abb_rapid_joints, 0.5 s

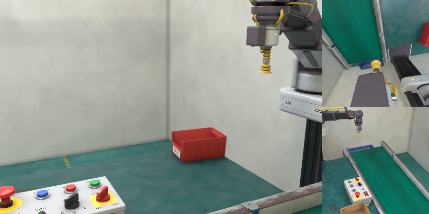R joints -32 107 146 146 0 -107 32, 677 392 369, 0 0 -100, 0 -100 0, 40. Torso joints 561. Camera 1145 900 463, -41 -88 -24, -91 43 0
MoveAbsJ [-32.0,106.9,146.4,146.4,0.0,-106.9,32.0], vmax, fine, tool0;
g_MoveTo 40.0;
Set_torso [560.8];

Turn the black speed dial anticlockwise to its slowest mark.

MoveAbsJ [-29.8,105.7,156.9,156.9,0.0,-105.7,29.8], vmax, fine, tool0;
